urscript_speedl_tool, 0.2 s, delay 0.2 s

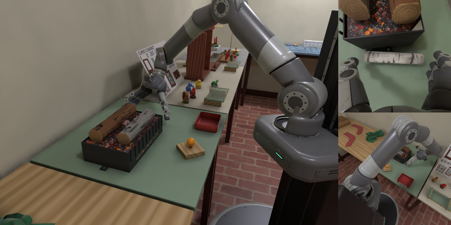R -93 482 1024, -27 83 -49, -87 1 49, 152, tips 0 -106 167, 30 105 169, 0 105 169, -30 105 169. Base. Camera 528, 1 43 90, 100 -2 0

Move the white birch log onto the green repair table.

speedl(in_tool([-0.001, 0.000, 0.011, 0.00, 0.00, 0.00]), a=5)
rq_move(0)
set_thumb([0.000, 0.000, 0.000])
set_index([0.000, 0.000, 0.000])
set_middle([0.000, 0.000, 0.000])
set_ring([0.000, 0.000, 0.000])
set_base([0.000, 0.000, 0.00])
